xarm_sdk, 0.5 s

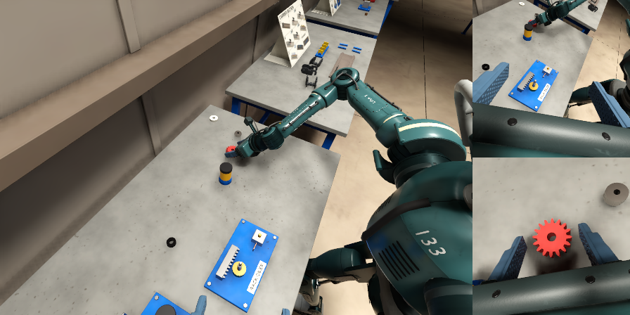R 531 -377 29, 65 -27 -71, -40 -92 -1, 72. L 396 224 326, 3 -90 -44, -99 -8 9, 110. Base. Camera 419 304 736, 10 -67 -74, -97 -23 7
right.set_servo_cartesian([531.0, -376.7, 28.9, -179.2, -44.5, -23.9])
right.set_gripper_position(558)
left.set_servo_cartesian([396.5, 224.3, 326.1, 168.2, -63.0, -74.8])
left.set_gripper_position(850)
base.move(0.0, 0.0, 0.0)

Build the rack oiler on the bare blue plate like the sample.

right.set_servo_cartesian([537.4, -379.6, 16.6, -179.2, -44.5, -24.1])
left.set_servo_cartesian([396.6, 224.4, 326.0, 168.1, -63.0, -74.7])
base.move(-0.2, 0.0, 0.0)
